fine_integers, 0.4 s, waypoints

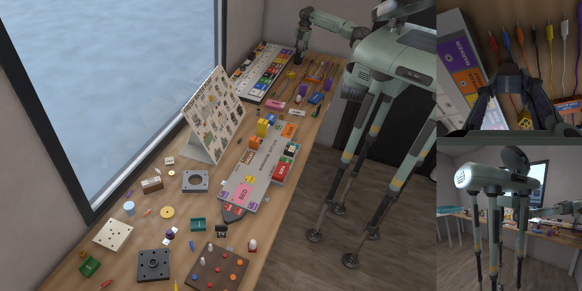R 753 -334 880, 0 0 -100, -100 -8 0, 41. Base. Camera -239 1324 1814, 53 -50 -69, -69 -72 0
75275,-33379,87966,-23037,21358,-36,4120,0,0,0

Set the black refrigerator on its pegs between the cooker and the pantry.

74901,-32404,94321,-23208,21140,-28,3335,-10,9,2
